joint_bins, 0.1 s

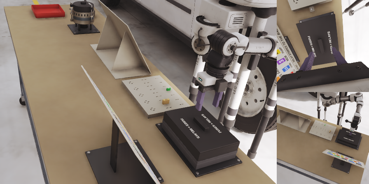R joints -112 106 76 104 70 99 93, 496 387 147, 0 -1 -100, -100 -2 0, 60. Torso joints 589. Base. Camera 1095 1029 687, -39 -76 -52, -91 41 9

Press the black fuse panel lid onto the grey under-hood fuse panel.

127 130 124 126 125 132 129 138 128 128 128 128
